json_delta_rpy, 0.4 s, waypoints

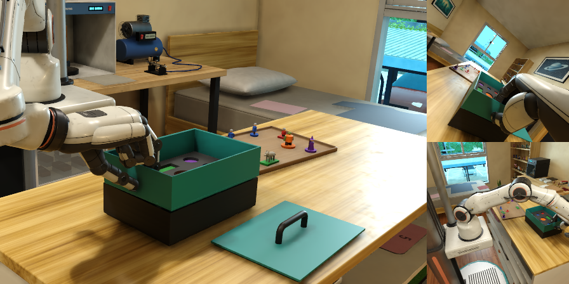R 642 -134 957, 5 51 -86, 12 85 52, 1, tips 21 54 175, 33 74 177, 8 78 177, -15 61 79, -31 59 72. Base. Camera 1320 -712 1314, -63 72 -31, 74 67 6

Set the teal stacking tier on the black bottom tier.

{"arm": {"position": {"x": 0.0, "y": 5.1, "z": -0.9}, "rotation": {"roll": 0.8, "pitch": 0.3, "yaw": -0.1}, "grip": 0.00, "thumb": {"thumb_x": 5.0, "thumb_y": 24.9, "thumb_z": -9.6}, "index": {"index_x": -2.4, "index_y": -9.7, "index_z": -4.2}, "middle": {"middle_x": -0.6, "middle_y": -11.7, "middle_z": -5.9}, "ring": {"ring_x": -0.4, "ring_y": 0.5, "ring_z": -0.5}, "little": {"little_x": 0.9, "little_y": -0.7, "little_z": -0.2}}}
